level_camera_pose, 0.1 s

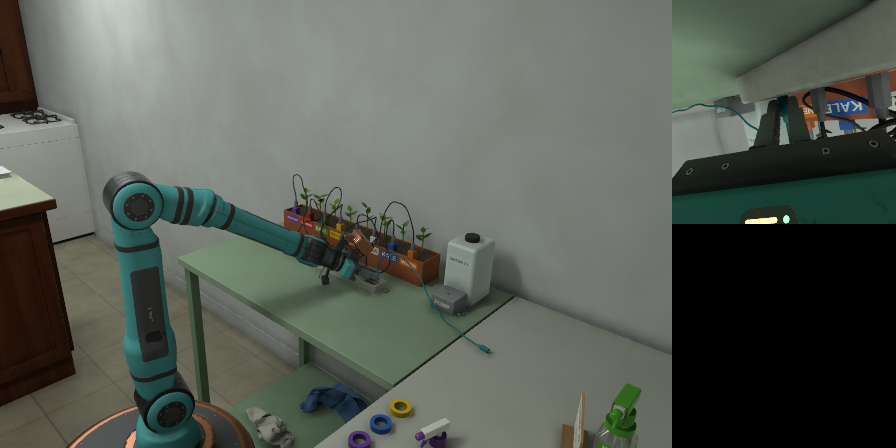R 131 770 1491, 88 44 17, -19 0 98, 12. Base. Camera 816, 0 37 93, 100 -1 0
R533692623588544517481500598012 B500500500

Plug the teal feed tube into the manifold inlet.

R533692623588544517481500598024
